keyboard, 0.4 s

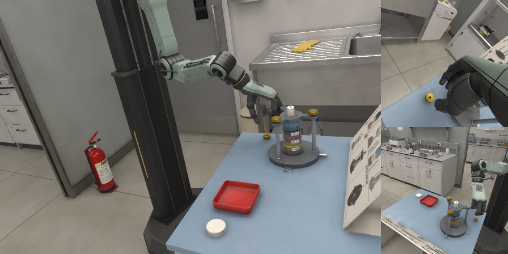R 189 472 1028, 0 100 0, 100 0 -3, 36, tips 20 29 149, 31 84 150, 8 84 150, -14 48 79. Base. Camera 562, -8 40 91, 98 19 0

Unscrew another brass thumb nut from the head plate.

> r28 s5 e16
